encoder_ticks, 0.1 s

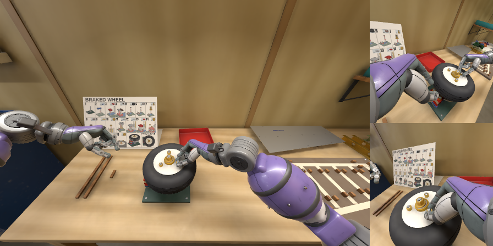R joints 55 35 -40 122 51 -60 61, 455 21 991, -14 71 -70, 98 19 0, 0, tips 16 36 124, 16 57 126, 7 44 65, -10 42 57. L joints 64 74 -40 97 128 -62 -4, 454 247 1046, -32 -67 -67, -90 43 0, 9, tips 15 -30 125, 15 -64 125, 6 -44 74, -10 -40 66. Torso joints 454. Base. Head 0 34. Camera 164 0 1358, 83 0 -56, 0 -100 0
2669,2446,1596,3433,2623,1368,2746,0,16,36,124,16,57,126,7,44,65,-10,42,57,2771,2888,1598,3147,3509,1345,2007,9,15,-30,125,15,-64,125,6,-44,74,-10,-40,66,454,0,0,2048,2049,2439

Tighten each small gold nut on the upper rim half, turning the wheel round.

2650,2436,1600,3455,2561,1353,2797,0,19,66,110,22,28,111,7,45,64,-10,42,56,2772,2887,1598,3146,3509,1345,2007,9,14,-29,124,15,-64,125,6,-44,74,-10,-40,66,454,0,0,2048,2049,2439
